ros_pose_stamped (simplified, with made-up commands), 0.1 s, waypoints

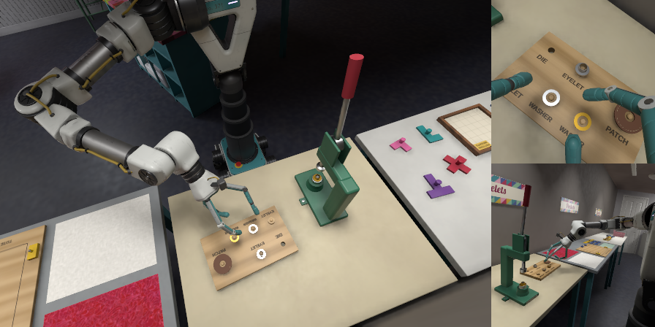R 607 -145 91, 55 33 -77, 32 -93 -17, 53, tips 0 -63 199, 18 10 200, -14 8 146. Camera 828 -137 765, -53 9 -84, 30 95 -8
pose: {position: {x: 0.6067, y: -0.1453, z: 0.0913}, orientation: {x: -0.932, y: -0.126, z: -0.312, w: 0.136}}
gripper: {position: 0.0531}
thumb: {thumb_x: 0.0000, thumb_y: -0.0627, thumb_z: 0.1995}
index: {index_x: 0.0176, index_y: 0.0103, index_z: 0.1997}
middle: {middle_x: -0.0136, middle_y: 0.0081, middle_z: 0.1460}

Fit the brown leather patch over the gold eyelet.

pose: {position: {x: 0.6456, y: -0.2311, z: 0.0806}, orientation: {x: -0.933, y: -0.112, z: -0.325, w: 0.102}}
gripper: {position: 0.0528}
thumb: {thumb_x: 0.0000, thumb_y: -0.0626, thumb_z: 0.1997}
index: {index_x: 0.0175, index_y: 0.0104, index_z: 0.1997}
middle: {middle_x: -0.0138, middle_y: 0.0076, middle_z: 0.1454}
